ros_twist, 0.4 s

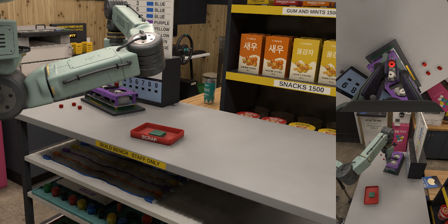R 686 155 124, 0 0 -100, -79 62 0, 13. Base. Camera -123 -876 400, 69 66 -29, 70 -72 4

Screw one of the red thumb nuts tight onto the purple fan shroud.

twist: {linear: {x: -0.002, y: 0.001, z: -0.043}, angular: {x: 0.00, y: 0.00, z: 0.16}}
gripper: {position: 0.008}
cmd_vel: {linear: {x: 0.000, y: 0.000}, angular: {z: 0.000}}
